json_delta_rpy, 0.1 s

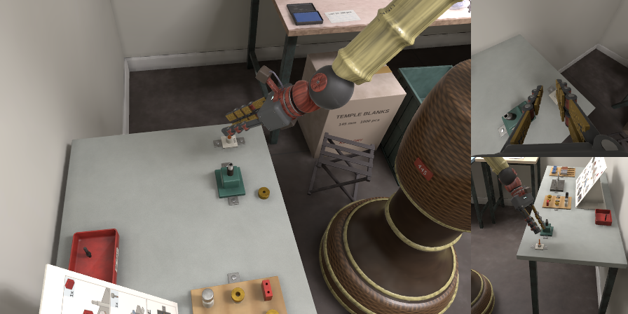R 642 -219 100, 50 -50 -71, -72 -69 -1, 30. Camera 869 345 748, -24 -57 -79, -94 34 4

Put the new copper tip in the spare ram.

{"arm": {"position": {"x": -4.8, "y": -2.2, "z": -8.1}, "rotation": {"roll": -0.1, "pitch": 0.2, "yaw": -0.5}}}
